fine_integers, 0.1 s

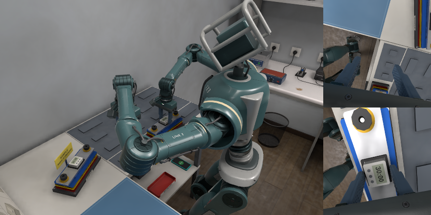R 363 -85 82, 0 -1 -100, 97 -25 0, 49. L 365 278 250, 0 0 -100, 98 -22 0, 63. Base. Camera -73 918 849, 35 -77 -54, -91 -42 2
36254,-8546,8194,24741,19233,-57,4917,36543,27756,24972,24483,19644,-20,6343,0,0,0

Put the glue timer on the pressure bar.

36262,-8551,8298,24733,19230,-54,4917,36563,27760,25004,24484,19642,-18,6343,-1,-2,-2
